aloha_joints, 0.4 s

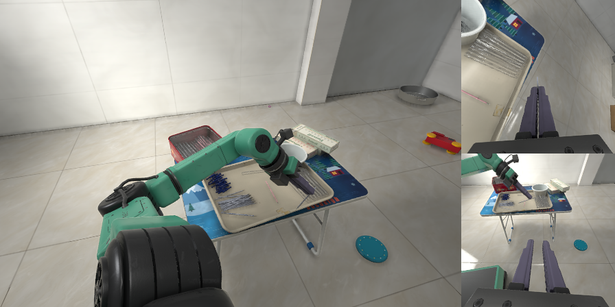R joints 92 52 -94 120 110 -33 162, 458 44 670, 12 83 -55, 97 -21 -10, 16. L joints -24 55 34 95 -94 62 13, 467 398 578, 65 -25 -72, 32 -77 55, 2. Torso joints 402. Camera 88 80 1048, 33 72 -61, 91 -42 0
[-0.420, 0.963, 0.592, 1.664, -1.645, 1.074, 0.221, 0.02, 1.608, 0.905, -1.637, 2.095, 1.928, -0.580, 2.826, 0.20, 0.402]

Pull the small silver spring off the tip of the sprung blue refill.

[-0.432, 0.866, 0.503, 1.928, -1.889, 0.887, 0.725, 0.00, 1.984, 0.458, -2.035, 1.845, 2.247, -0.413, 3.008, 0.20, 0.403]
